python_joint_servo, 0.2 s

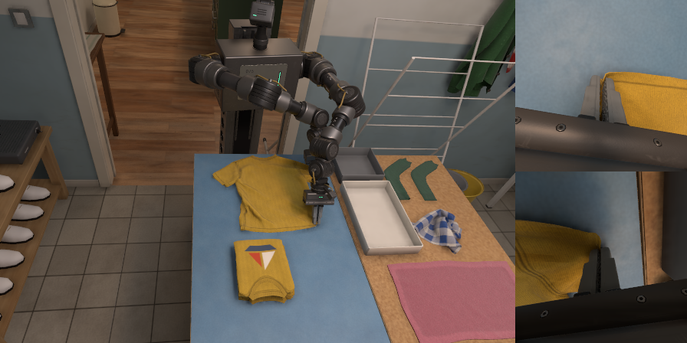R joints 105 -23 -118 74 -50 17 24, 468 183 837, 4 19 -98, 18 97 19, 2. L joints 99 3 -123 65 -47 -2 -33, 726 68 837, 46 -8 -88, -18 -98 0, 6. Torso joints 650. Base. Camera 1455 -510 1889, -67 28 -68, 29 95 11
right.servo_j([1.825, -0.403, -2.053, 1.295, -0.873, 0.304, 0.411])
right.gripper.move(0.002)
left.servo_j([1.724, 0.045, -2.152, 1.128, -0.825, -0.029, -0.572])
left.gripper.move(0.006)
torso.move(0.650)
base.move(0.000, 0.000, 0.000)

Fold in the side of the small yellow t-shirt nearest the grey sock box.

right.servo_j([1.834, -0.393, -2.044, 1.305, -0.875, 0.309, 0.412])
right.gripper.move(0.000)
left.servo_j([1.727, 0.043, -2.151, 1.126, -0.830, -0.024, -0.572])
left.gripper.move(0.007)
